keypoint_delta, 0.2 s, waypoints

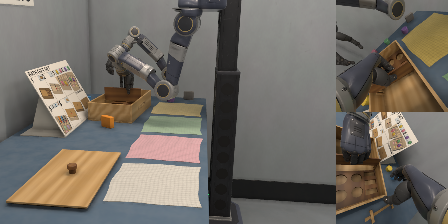R -268 288 1935, -1 100 0, -77 0 -64, 64, tips 15 7 124, 21 86 126, 4 87 125, -12 87 121, -28 89 109. L -191 364 1777, 3 100 5, -23 5 -97, 0, tips 16 -37 124, 21 -52 126, 4 -53 125, -12 -52 121, -27 -52 110. Base. Camera 475, 0 26 97, 100 -2 0

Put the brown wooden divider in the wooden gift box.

R500500500500500500500500500t500500500i500500500m500500500l500501500 L501504501497499495499499503t501473488i498519491m500504498r500502499l501501500
